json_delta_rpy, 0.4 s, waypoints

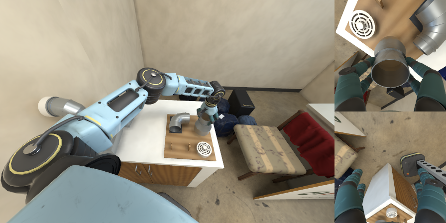R 380 -472 207, -2 8 -100, -97 25 4, 112, tips 19 -66 131, 19 66 131, -19 66 131, -19 -66 131. L 600 63 179, 11 -4 -99, 36 93 0, 59, tips 19 38 130, 19 -38 131, -19 -39 131, -19 39 131. Base. Head 32 48. Camera 122 39 714, 56 35 -75, 53 -85 0

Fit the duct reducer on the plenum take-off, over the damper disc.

{"right": {"position": {"x": -0.5, "y": 0.2, "z": 0.3}, "thumb": {"thumb_x": 0.0, "thumb_y": 0.1, "thumb_z": 0.0}, "index": {"index_x": 0.0, "index_y": -0.1, "index_z": 0.0}, "middle": {"middle_x": 0.0, "middle_y": -0.1, "middle_z": 0.0}, "ring": {"ring_x": 0.0, "ring_y": 0.1, "ring_z": 0.0}}, "left": {"position": {"x": -30.1, "y": 95.5, "z": 109.4}, "rotation": {"roll": -0.3, "pitch": 0.2, "yaw": 6.0}, "grip": 0.40, "thumb": {"thumb_x": -0.5, "thumb_y": -21.6, "thumb_z": -4.0}, "index": {"index_x": 0.0, "index_y": 33.0, "index_z": -8.1}, "middle": {"middle_x": 0.0, "middle_y": 34.4, "middle_z": -8.1}, "ring": {"ring_x": 0.0, "ring_y": -34.0, "ring_z": -8.0}}, "base": {"forward": -0.2, "left": 0.0, "turn_left": 0.0}}
